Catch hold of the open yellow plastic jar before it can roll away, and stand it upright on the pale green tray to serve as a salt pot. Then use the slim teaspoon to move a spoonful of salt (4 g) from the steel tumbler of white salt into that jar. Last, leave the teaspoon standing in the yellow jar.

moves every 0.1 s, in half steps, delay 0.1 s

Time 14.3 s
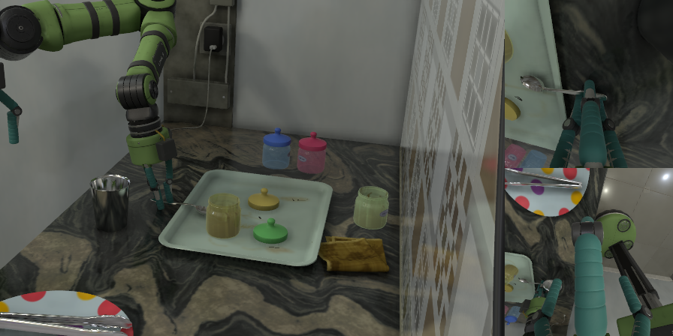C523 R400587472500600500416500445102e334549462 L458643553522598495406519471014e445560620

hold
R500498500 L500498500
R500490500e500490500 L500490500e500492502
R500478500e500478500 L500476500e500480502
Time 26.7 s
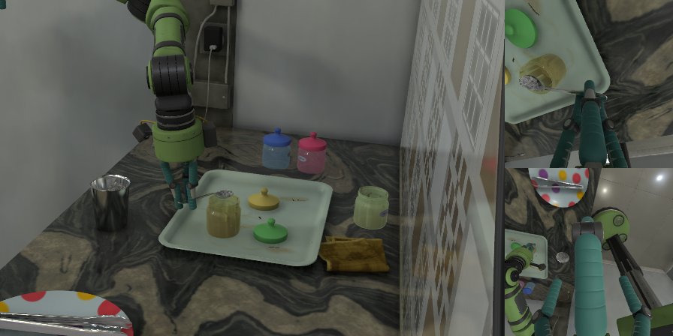C523 R400539472500600500416500445102e334501462 L473623513508600501480503402014e452545577

L507484507468500526500
L508484510470500527500
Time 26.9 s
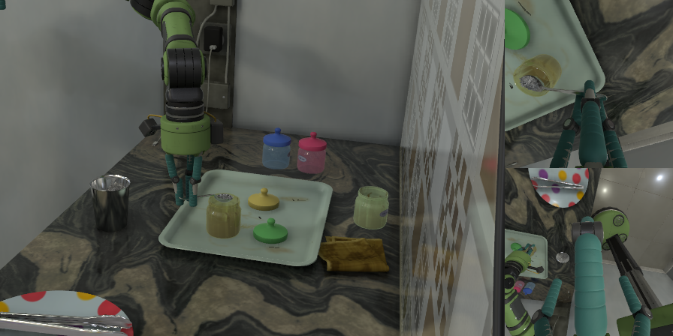C523 R400539472500600500416500445102e334501462 L474621513500600491480491402014e452544582

L510486512470500527500
L512486512470500527500
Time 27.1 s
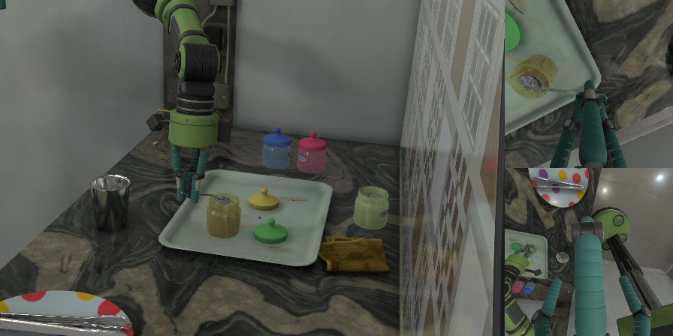C523 R400539472500600500416500445102e334501462 L475620514491598482482481404014e452544586

L511488514468500526500
L513488515468500526500
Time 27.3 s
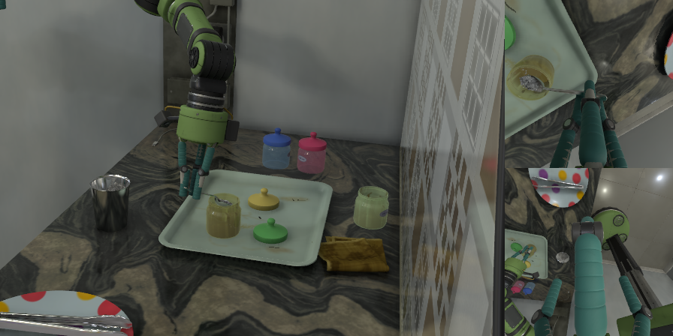C523 R400539472500600500416500445102e334501462 L475619515485596475483473405014e452544587

L515488517468500526500
L517488518470500527500
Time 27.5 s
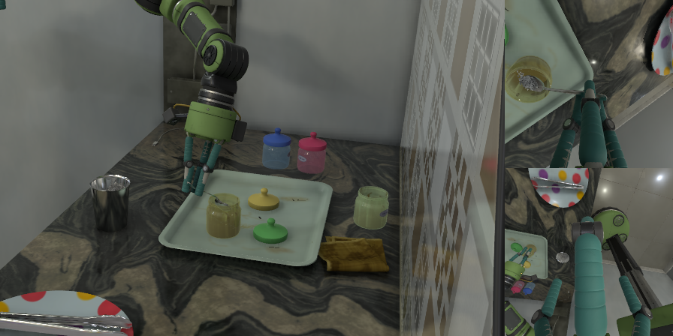C523 R400539472500600500416500445102e334501462 L477618517476590464486460409014e452544591

L517490520470500527500
L517492520471500525500
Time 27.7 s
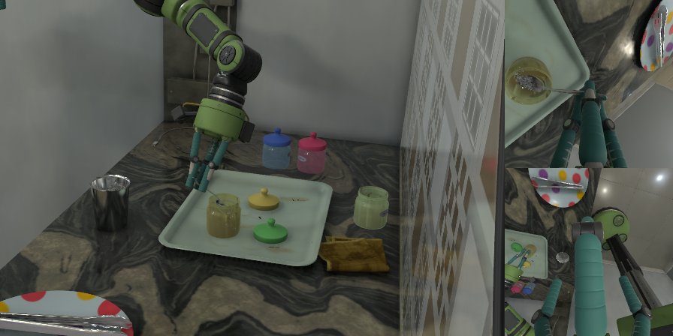C523 R400539472500600500416500445102e334501462 L478617518470586458489453412014e451545592

L517494518471500525500
L517496518471500523500
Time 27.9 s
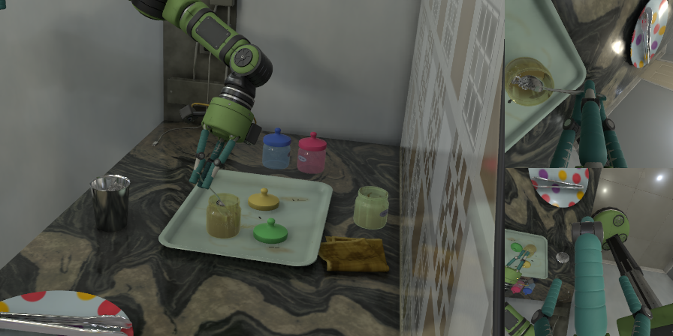C523 R400539472500600500416500445102e334501462 L480616520462577448494443418014e450547591

L513504515478500518500
L506510509486500511500
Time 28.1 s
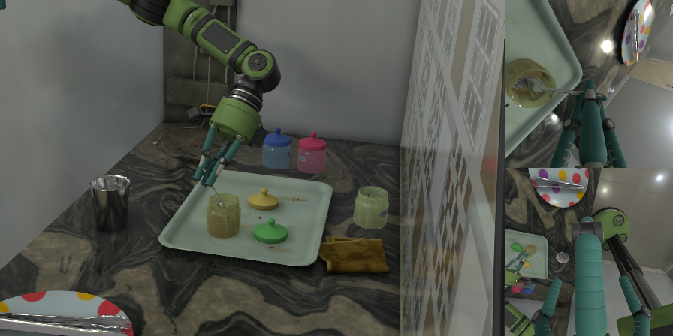C523 R400539472500600500416500445102e334501462 L481616522458571444498437422014e450549589

L502516500495500503500
L497520495502500498500
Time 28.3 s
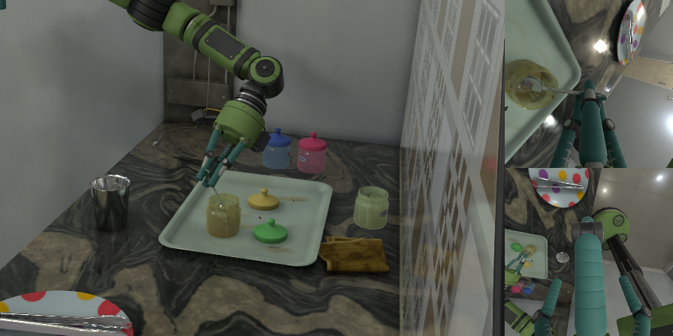C523 R400539472500600500416500445102e334501462 L482617522456567440500434425014e449551585

L495520495507500495500
L495518495507500493500
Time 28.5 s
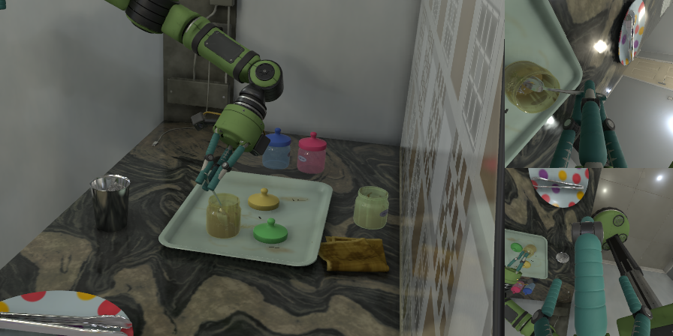C523 R400539472500600500416500445102e334501462 L482619522457568441499435424014e449552585

L498512498
hold
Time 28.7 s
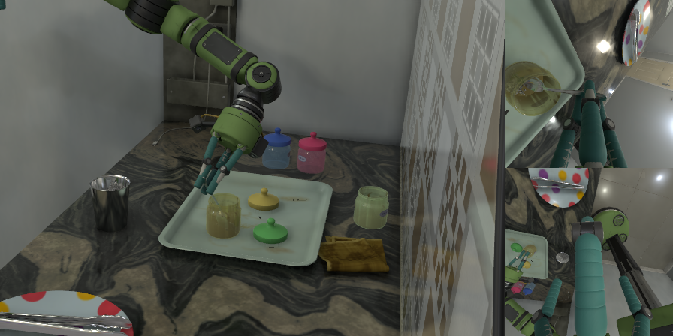C523 R400539472500600500416500445102e334501462 L481620521458571443498437423014e449552585

hold
hold
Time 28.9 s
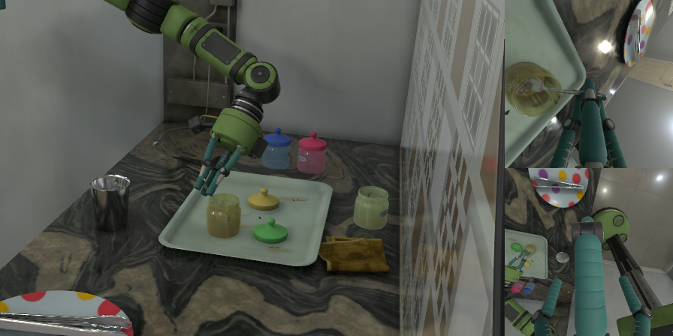C523 R400539472500600500416500445102e334501462 L481620521458571443498437423014e449552585

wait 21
L500502500500500500524
hold
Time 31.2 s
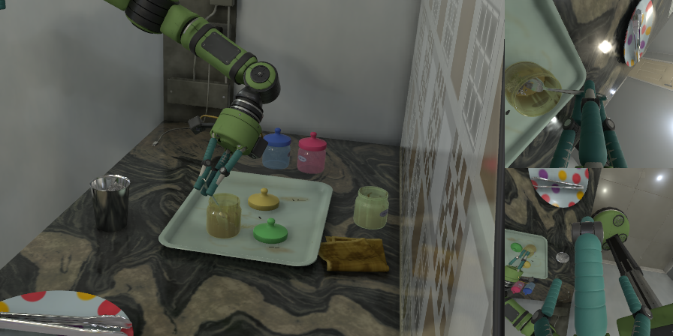C523 R400539472500600500416500445102e334501462 L481620521458571443498437423014e449552585

hold
hold
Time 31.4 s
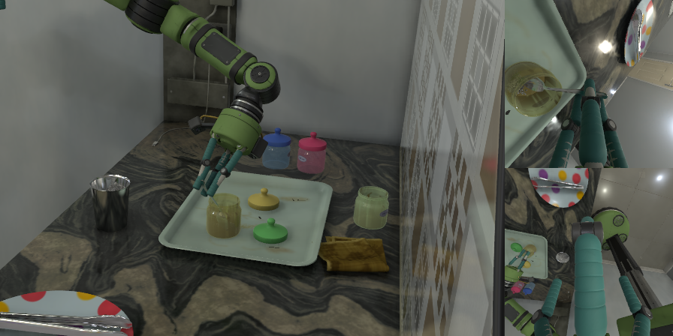C523 R400539472500600500416500445102e334501462 L481621522459571443498437422027e449552585

hold
hold
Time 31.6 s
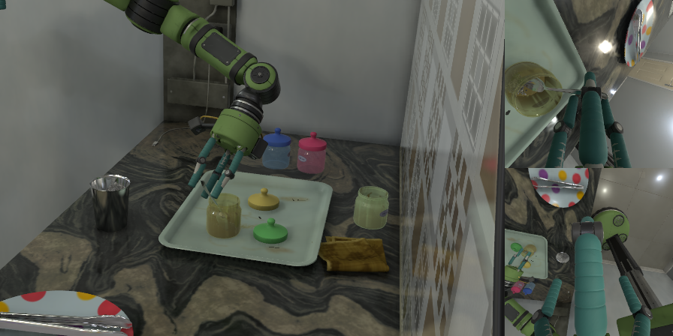C523 R400539472500600500416500445102e334501462 L481621522458571443498437422038e449552585

L505490507
L515474519
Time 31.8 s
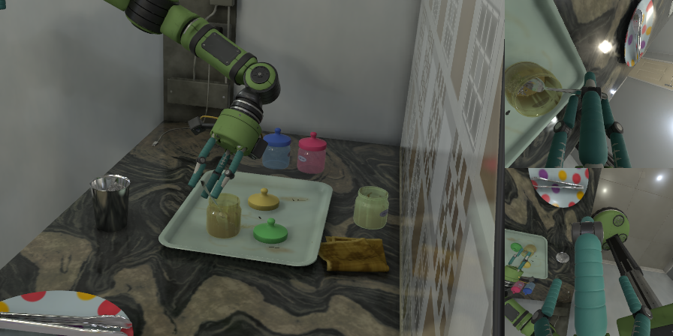C523 R400539472500600500416500445102e334501462 L481621522458571443498437423038e449552585

L525454531500500500505
L529436538
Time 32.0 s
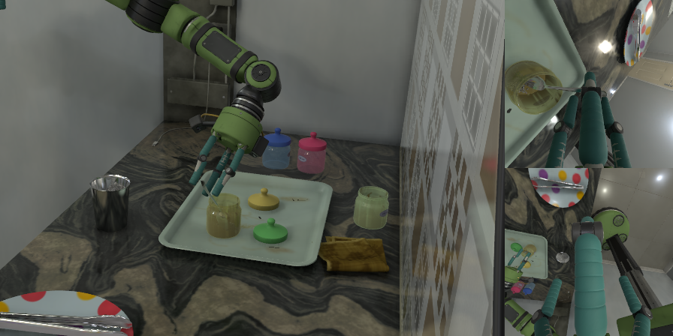C523 R400539472500600500416500445102e334501462 L482618523458571443498437422038e450550587

L529424540500500502510e514456533
L529416542
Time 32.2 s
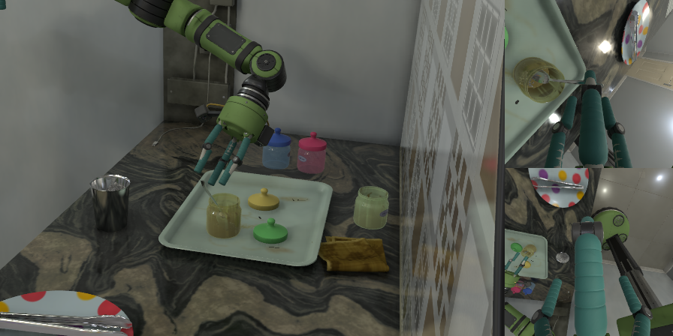C523 R400539472500600500416500445102e334501462 L485612527459571443498437423046e451547590

L524428535
L514456521
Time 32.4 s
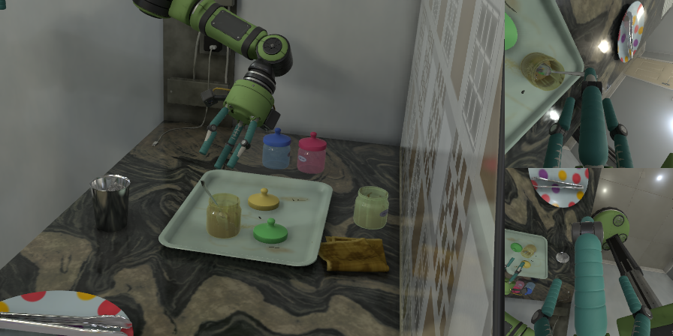C523 R400539472500600500416500445102e334501462 L487607530458571443498437423050e452544592

hold
hold
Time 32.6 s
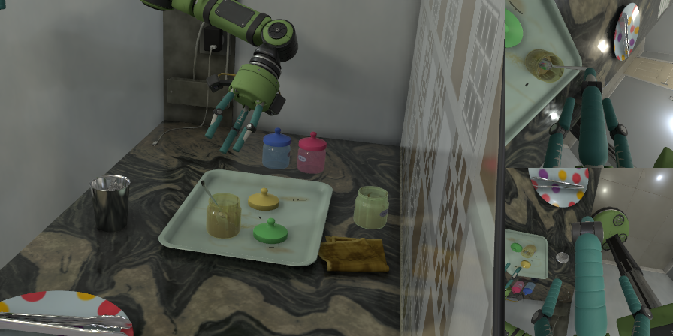C523 R400538472500600500416500445102e334501462 L489601532458571443498437423050e452542594

L500500498
hold
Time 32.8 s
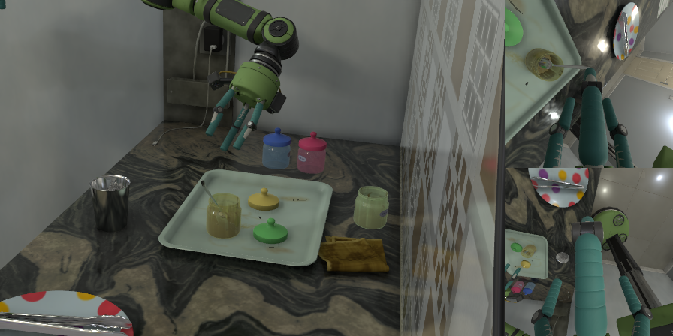C523 R400539472500600500416500445102e334501462 L489601532458571443498437423050e452542594

hold
hold
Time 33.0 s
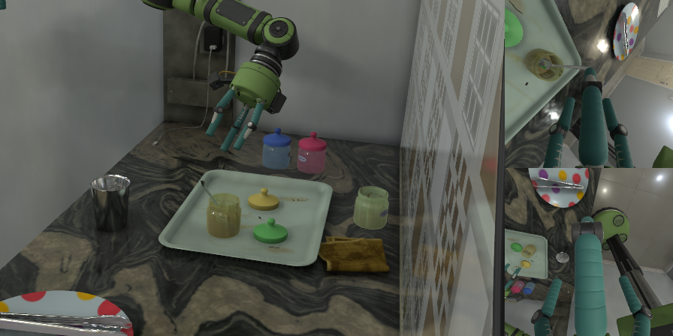C523 R400539472500600500416500445102e334501462 L489601532458571443498437423050e452542594

hold
hold
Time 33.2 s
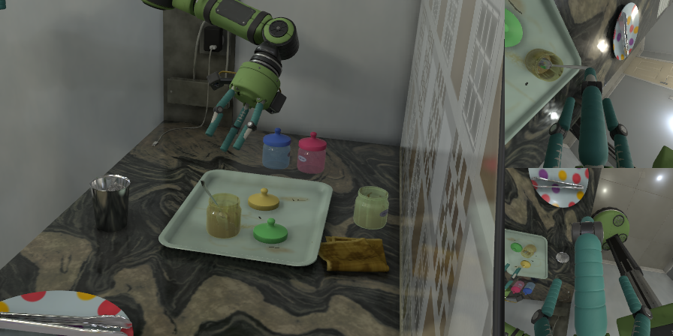C523 R400539472500600500416500445102e334501462 L489601532458571443498437423050e452542594

hold
hold
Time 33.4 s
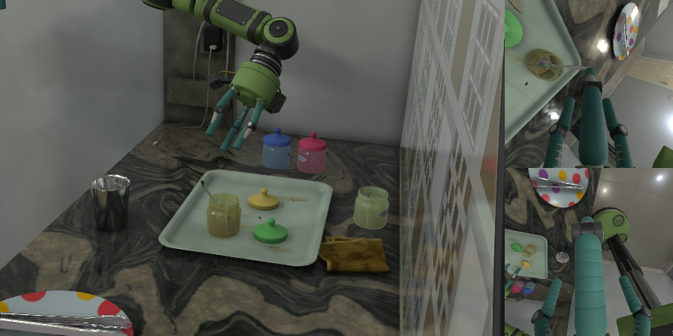C523 R400539472500600500416500445102e334501462 L489601532458571443498437423050e452542594

hold
hold
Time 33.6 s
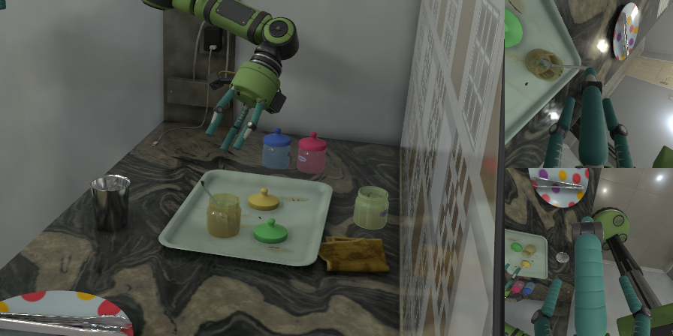C523 R400539472500600500416500445102e334501462 L489601532458571443498437423050e452542594

done
